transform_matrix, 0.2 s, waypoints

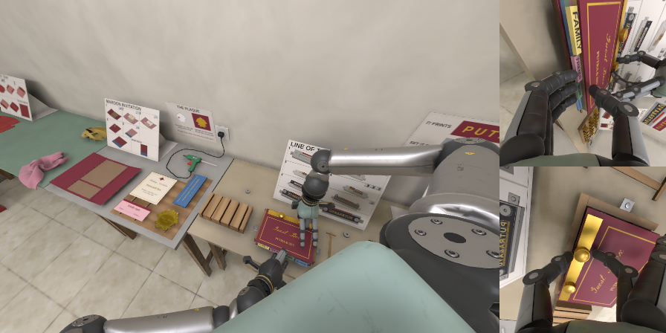R 334 -375 78, -5 2 -100, -91 41 5, 29, tips 0 -24 145, 23 103 129, 0 22 147, -23 102 129. L 258 -231 67, 37 -72 -58, 26 -52 81, 16, tips 0 18 144, 23 -16 146, 0 -16 147, -23 -16 146. Base. Head -26 46. Camera 125 -38 755, 62 -30 -72, -44 -90 0
right matrix: -0.412 -0.910 -0.045 0.334 -0.911 0.411 0.021 -0.375 0.000 0.050 -0.999 0.078; gripper: 0.029; thumb: 0.000 -0.024 0.145; index: 0.023 0.103 0.129; middle: 0.000 0.022 0.147; ring: -0.023 0.102 0.129
left matrix: 0.892 0.257 0.371 0.258 0.451 -0.522 -0.723 -0.231 0.008 0.813 -0.582 0.067; gripper: 0.016; thumb: 0.000 0.018 0.144; index: 0.023 -0.016 0.146; middle: 0.000 -0.016 0.147; ring: -0.023 -0.016 0.146
base: 0.000 0.000 0.000
head: -0.453 0.807

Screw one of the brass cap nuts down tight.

right matrix: -0.417 -0.908 -0.047 0.335 -0.909 0.416 0.018 -0.375 0.004 0.050 -0.999 0.078; gripper: 0.018; thumb: 0.000 -0.019 0.145; middle: 0.000 0.016 0.147
left matrix: 0.893 0.254 0.372 0.258 0.450 -0.523 -0.724 -0.231 0.010 0.814 -0.581 0.067; gripper: 0.017; thumb: 0.000 0.019 0.144; index: 0.023 -0.011 0.144; middle: 0.000 -0.017 0.146
head: -0.452 0.808
